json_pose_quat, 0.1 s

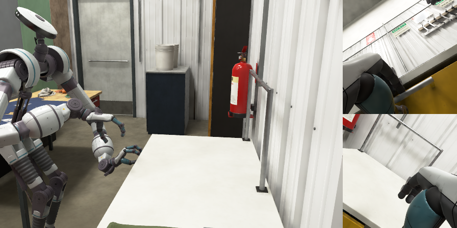R 610 -244 962, 41 4 -91, 91 8 41, 81, tips 21 8 153, 30 108 155, 6 109 154. L 683 20 732, 99 -4 -11, -11 0 -99, 29, tips 21 -35 153, 30 -79 154, 6 -91 154. Base. Camera 1114 -1736 1502, -13 96 -26, 99 13 0
{"right": {"position": [0.610, -0.244, 0.962], "rotation": [0.141, 0.659, 0.723, 0.153], "gripper": 0.081, "thumb": [0.021, 0.008, 0.153], "index": [0.030, 0.108, 0.155], "middle": [0.006, 0.109, 0.154]}, "left": {"position": [0.683, 0.020, 0.732], "rotation": [0.464, -0.516, 0.535, -0.481], "gripper": 0.029, "thumb": [0.021, -0.035, 0.153], "index": [0.030, -0.079, 0.154], "middle": [0.006, -0.091, 0.154]}, "base": [0.000, 0.000, 0.000]}

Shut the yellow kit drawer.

{"right": {"thumb": [0.022, 0.008, 0.153], "index": [0.030, 0.109, 0.154], "middle": [0.006, 0.108, 0.155]}, "left": {"position": [0.677, 0.020, 0.731], "rotation": [0.472, -0.517, 0.529, -0.481], "thumb": [0.021, -0.035, 0.152], "index": [0.029, -0.081, 0.155], "middle": [0.006, -0.088, 0.155]}}
